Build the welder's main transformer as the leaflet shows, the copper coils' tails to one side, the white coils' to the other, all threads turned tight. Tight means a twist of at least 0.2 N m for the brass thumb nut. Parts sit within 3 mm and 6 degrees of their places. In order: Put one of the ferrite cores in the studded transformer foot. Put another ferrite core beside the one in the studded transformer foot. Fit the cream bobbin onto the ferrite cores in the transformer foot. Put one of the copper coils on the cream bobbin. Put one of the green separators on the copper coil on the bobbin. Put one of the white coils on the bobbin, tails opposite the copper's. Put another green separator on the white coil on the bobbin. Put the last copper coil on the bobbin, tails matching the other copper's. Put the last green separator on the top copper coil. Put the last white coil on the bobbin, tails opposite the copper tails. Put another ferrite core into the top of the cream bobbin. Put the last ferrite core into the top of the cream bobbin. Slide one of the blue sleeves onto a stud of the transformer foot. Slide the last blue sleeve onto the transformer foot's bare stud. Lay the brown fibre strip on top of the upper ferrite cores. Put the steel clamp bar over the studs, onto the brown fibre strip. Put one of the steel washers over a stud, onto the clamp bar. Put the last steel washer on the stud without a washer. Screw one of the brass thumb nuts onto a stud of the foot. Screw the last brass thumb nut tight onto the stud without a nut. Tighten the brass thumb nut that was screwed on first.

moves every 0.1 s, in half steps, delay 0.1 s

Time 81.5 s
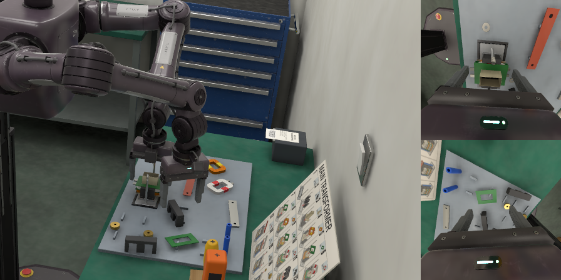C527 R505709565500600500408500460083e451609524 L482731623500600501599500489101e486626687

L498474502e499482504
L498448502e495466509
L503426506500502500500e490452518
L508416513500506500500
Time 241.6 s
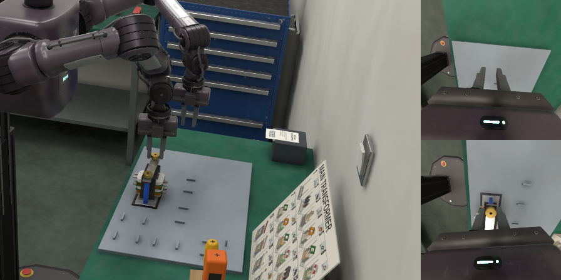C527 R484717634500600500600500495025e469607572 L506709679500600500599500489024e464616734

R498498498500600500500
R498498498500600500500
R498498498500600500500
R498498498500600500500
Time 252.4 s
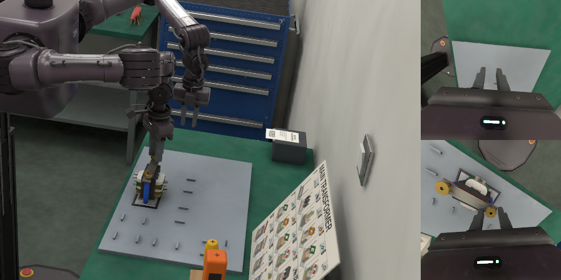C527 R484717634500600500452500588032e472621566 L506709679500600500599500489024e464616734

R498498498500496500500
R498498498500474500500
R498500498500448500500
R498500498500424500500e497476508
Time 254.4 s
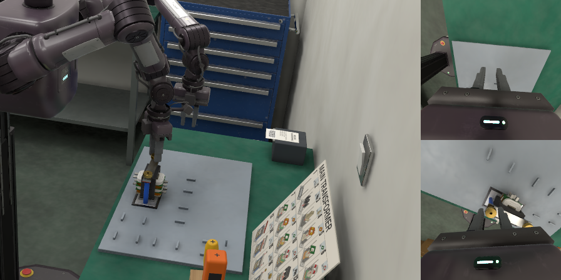C527 R484717634500600500559500419032e464598579 L506709679500600500599500489024e464616734

R498500498500400500500e500502502
R498500498500400500500e501502504
R498498498500400500500e504506497
R498498498500400500500e502502500
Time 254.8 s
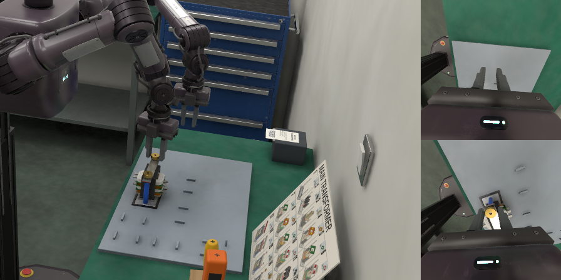C527 R484717634500600500599500483032e464598579 L506709679500600500599500489024e464616734

R498498498500400500500e501502504
R498498498500398500500e499500504
R498500498500398500500e500502502
R498498498500400500500e504506497
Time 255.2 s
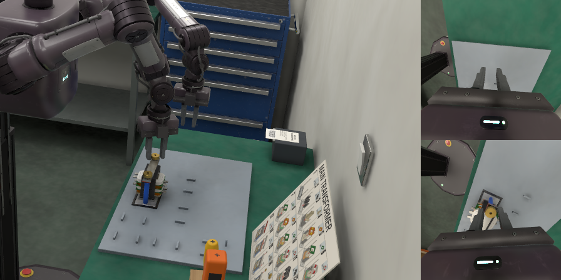C527 R484717634500600500587500549032e464597579 L506709679500600500599500489024e464616734

R498498498500404500500
R498500498500418500500
R498498498500436500500
R498498498500464500500
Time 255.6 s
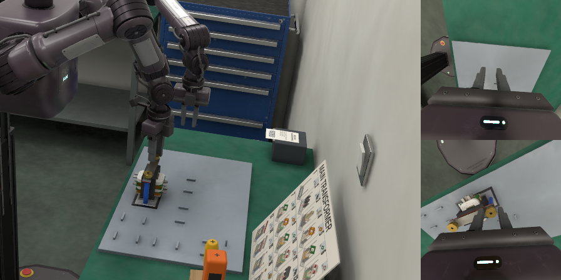C527 R484717634500600500538500593032e463596581 L506709679500600500599500489024e464616734

hold
hold
hold
R498498498502500500468
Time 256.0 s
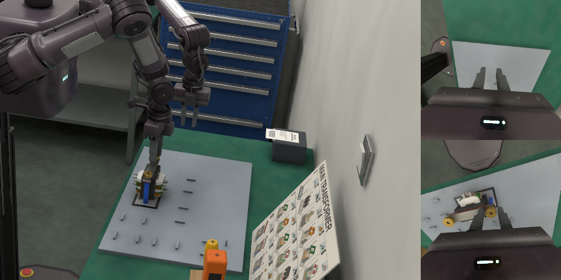C527 R484717634500600500528500596032e462595582 L506709679500600500599500489024e464616734

hold
R498498498500500500500
hold
R498500498
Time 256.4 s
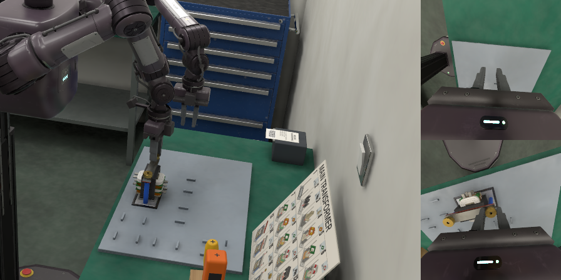C527 R484717634500600500528500596025e462595582 L506709679500600500599500489024e464616734

hold
R498500498500514500500
R498500498500538500500
R498500498500564500500
R498500498500586500500
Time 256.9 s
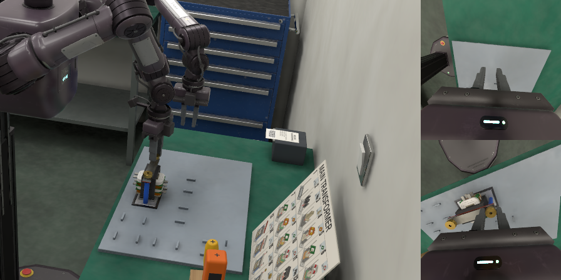C527 R484717634500600500541500591025e463596581 L506709679500600500599500489024e464616734

R498500498500598500500
R498500498500600500500
R498500498500600500500
R498500498500600500500
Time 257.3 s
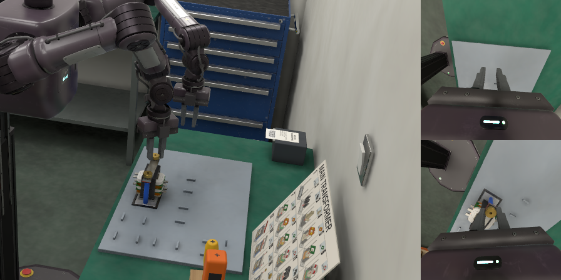C527 R484717634500600500591500542025e467602576 L506709679500600500599500489024e464616734

R498500498500600500500
R498500498500600500500
R498500498500600500500
R498500498502600500500
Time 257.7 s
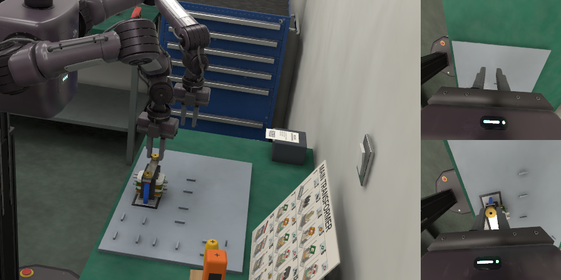C527 R484717634500600500594500467025e470609571 L506709679500600500599500489024e464616734

R498500498502602500500e508530487
R498500498500600500500
R498500498500600500500
R498500498500602500500
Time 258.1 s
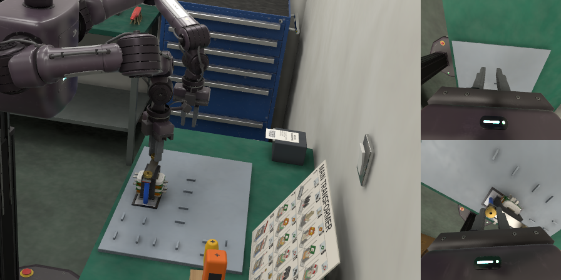C527 R484717634500600500545500411025e471616568 L506709679500600500599500489024e464616734

R498500498500602500500e503518495
R498500498500600500500e500500502
R498500498500600500500e499496506
R498500498500600500500e500502502
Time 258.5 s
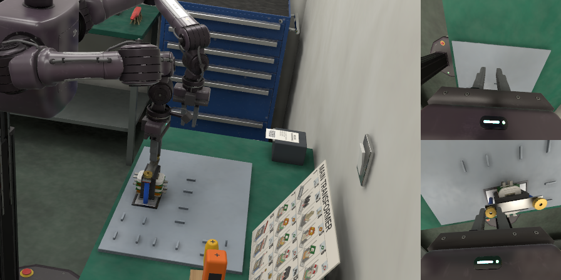C527 R484717634500600500469500405025e472619567 L506709679500600500599500489024e464616734

R498500498500600500500e502508500
R498500498500600500500e501500504
R498500498500600500500e500502502
R498500498500600500500e500500502
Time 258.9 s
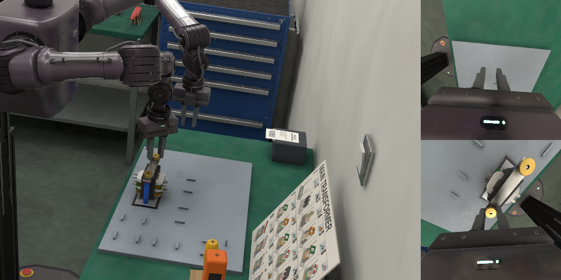C527 R484717634500600500412500453025e472619567 L506709679500600500599500489024e464616734

R497500496500602500500e500502502
R497500496500602500500e500500502
R498500498500600500500e501504504
R498500498500600500500e500500502
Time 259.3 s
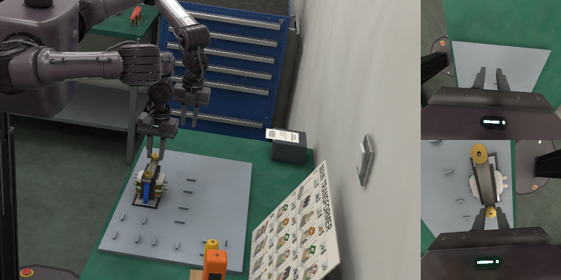C527 R484717634500600500404500529025e472619566 L506709679500600500599500489024e464616734

R498500498500592500500e500502502
R498500498500576500500
R498500498500550500500
R498500498500522500500
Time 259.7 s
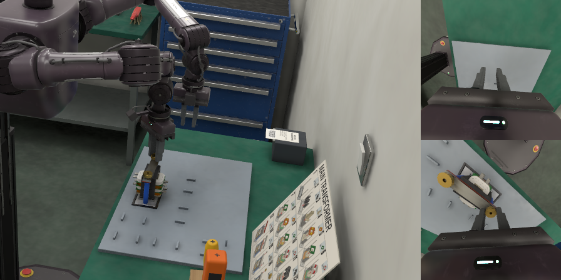C527 R484717634500600500444500583025e472620566 L506709679500600500599500489024e464616734

hold
hold
R498500498500500500510
R498500498500500500507
hold
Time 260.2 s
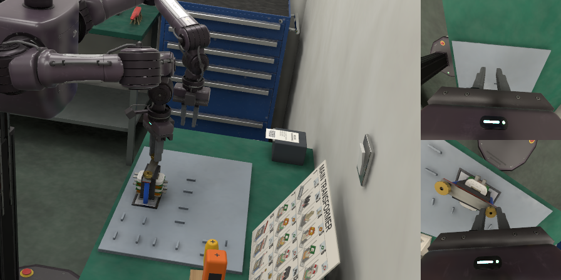C527 R484717634500600500452500588025e472621566 L506709679500600500599500489024e464616734

hold
R498498498500494500500
R498498498500474500500
R498498498500448500500e497480508
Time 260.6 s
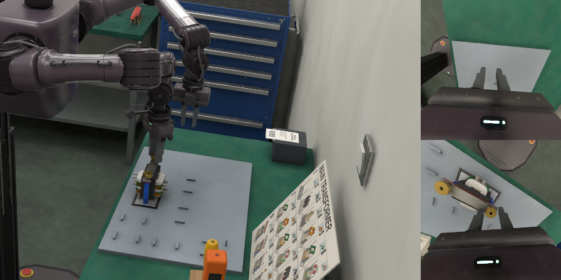C527 R484717634500600500448500586032e472621566 L506709679500600500599500489024e464616734

R498498498500424500500
R496498499500408500500
R496500499502402500500
R498498498502400500500e494470513
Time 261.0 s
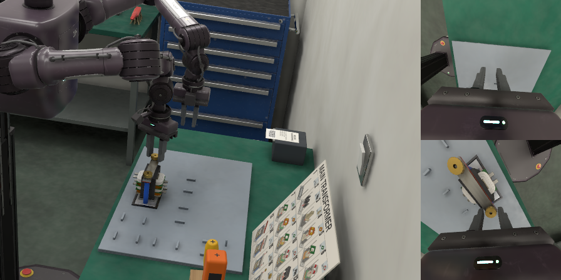C527 R484717634500600499413500549032e471617568 L506709679500600500599500489024e464616734

R499498496500400500500
R500498498500398500500
R498500498500398500500e491472520
R498498498500400500500
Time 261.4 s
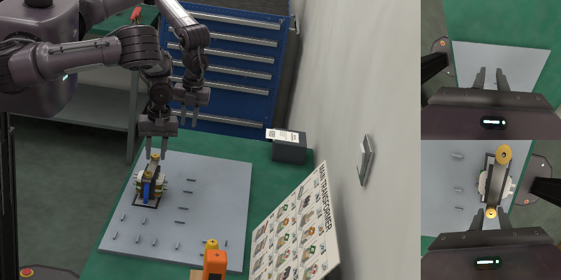C527 R484717634500600500403500474032e470610571 L506709679500600500599500489024e464616734

R498498498500400500500
R496498499502400500500e487470520
R498498498502400500500
R498498498500400498500
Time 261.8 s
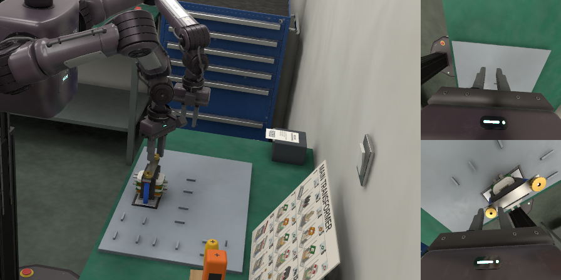C527 R484717634499600500449500414032e467603575 L506709679500600500599500489024e464616734

R498500498500400500500
R498498498500400500500e492486513
R498498498502400500500e498498502
R497500496500400500500e500500502
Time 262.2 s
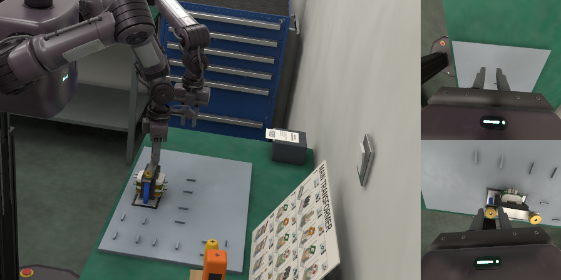C527 R484717634500600500524500403032e464598579 L506709679500600500599500489024e464616734

R498500498500400500500e502504502
R498498500500400500500e500500502
R498498498500400500500e500500502
R498498498500400500500e504506497
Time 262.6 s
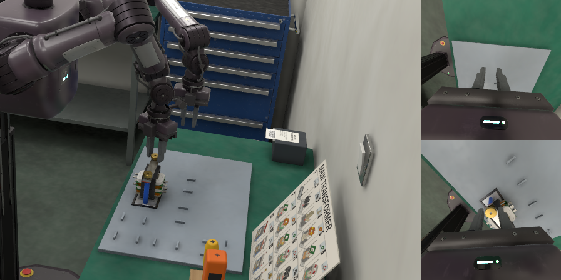C527 R484717634500600500585500447032e464598579 L506709679500600500599500489024e464616734

R498500498502398500500e502504500
R498500498502398500500e500500502
R498498498500400500500e504506499
R498498498500400500500e502504502
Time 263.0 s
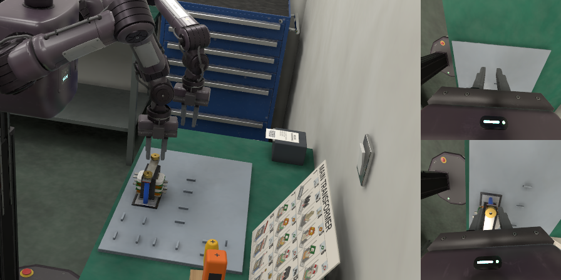C527 R484717634500600500598500522032e464598579 L506709679500600500599500489024e464616734

R498498498500400500500e501502504
R498498498500402500500
R498498498500416500500
R498498498500436500500
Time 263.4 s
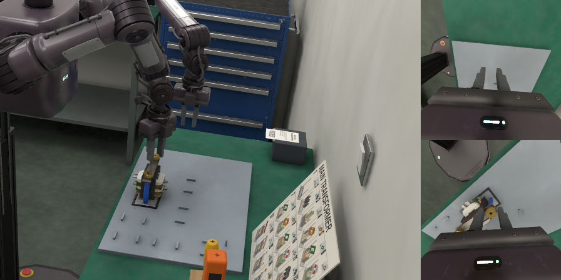C527 R484717634500600500549500587032e463596581 L506709679500600500599500489024e464616734

R498500498500464500500
hold
R498498498
hold
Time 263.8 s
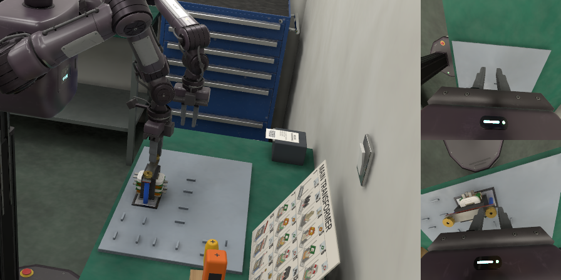C527 R484717634500600500528500596032e462595582 L506709679500600500599500489024e464616734

R498498498500500500468
hold
hold
hold
hold
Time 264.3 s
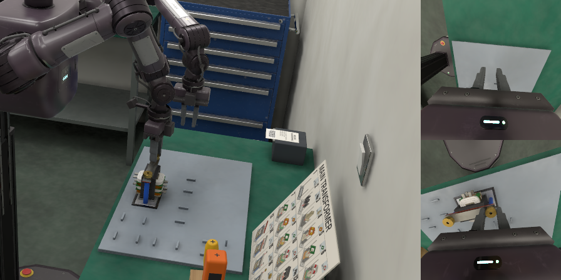C527 R484717634500600500528500596025e462595582 L506709679500600500599500489024e464616734

hold
R498500498500506500500
R498500498500526500500
R498500498500552500500
R498500498500576500500
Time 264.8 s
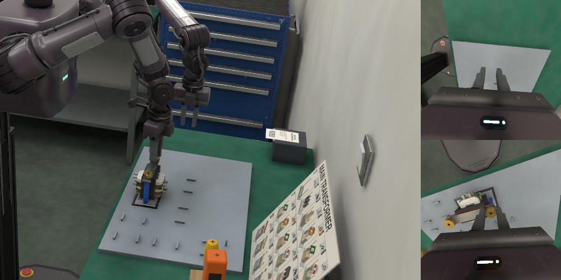C527 R484717634500600500541500591025e463596581 L506709679500600500599500489024e464616734

R498500498500592500500
R498500498500600500500
R498500498500600498500
R498500498500600500500
